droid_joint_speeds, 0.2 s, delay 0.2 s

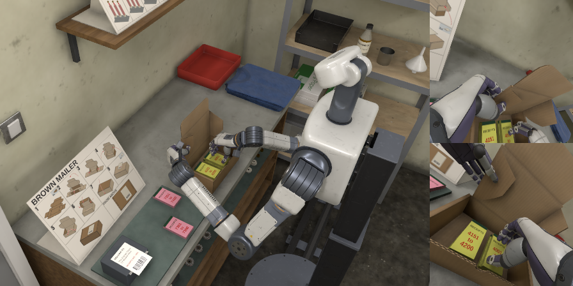R joints 9 13 -41 120 -18 -82 43, 483 -59 68, 22 0 -98, 98 -1 22, 38, tips 23 12 127, 21 65 125, 4 65 125, -12 65 121, -27 68 110. L joints 16 13 -10 101 61 -62 47, 570 50 164, -6 -95 -30, -97 -1 24, 2, tips 14 -43 121, 20 -59 124, 5 -62 124, -13 -65 120, -28 -69 109. Torso joints 792. Base. Camera -51 1076 1346, 31 -65 -69, -88 -48 5

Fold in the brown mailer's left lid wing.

[0.32, 0.07, -0.15, 0.44, 0.10, -0.21, 0.17, 0.60, -0.004, -0.106, 0.001, 0.000, 0.000, 0.000, 0.000, 0.005, 0.004, 0.000, 0.010, 0.000, 0.000, 0.011, 0.000, 0.01, 0.00, 0.00, -0.01, 0.00, 0.00, 0.00, 1.00, 0.000, 0.000, 0.000, 0.001, -0.005, 0.006, 0.000, 0.000, 0.000, 0.000, 0.000, 0.000, 0.002, 0.009, 0.000, -0.003, 0.000, 0.000, 0.00]
